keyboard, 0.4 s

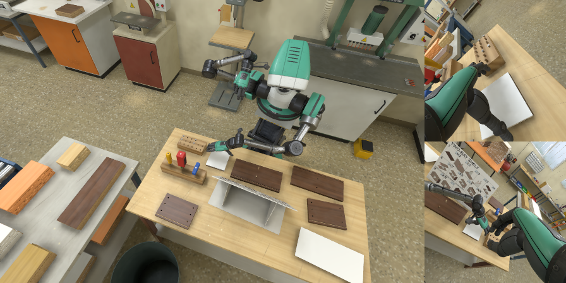R 191 825 950, -8 99 -10, -34 -12 -93, 15, tips 15 32 124, 24 62 126, 6 62 125, -10 40 66, -21 39 60. L 87 1154 787, 0 100 0, 94 1 -35, 96, tips 15 32 111, 21 -125 111, 4 -125 112, -13 -126 109, -29 -120 89. Base. Camera 1209, 2 80 60, 100 -3 0

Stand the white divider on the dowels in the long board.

L> a2 f30 s2 q1
